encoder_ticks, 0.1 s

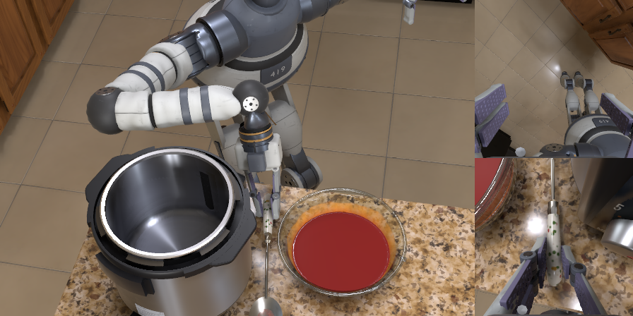R joints -34 123 -107 120 87 89 -81, 437 -266 24, 41 -17 -90, -59 -80 -12, 20. L joints 170 38 71 84 -46 -115 47, 344 220 214, 0 0 -100, 0 -100 0, 120. Torso joints 392. Camera 1164 -701 1200, -57 30 -77, 54 84 -8
1661,3449,832,3414,3041,3061,1121,20,3978,2484,2857,2998,1526,744,2586,120,392

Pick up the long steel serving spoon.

1676,3458,842,3395,3061,3078,1114,0,3978,2485,2857,2999,1526,744,2586,120,392
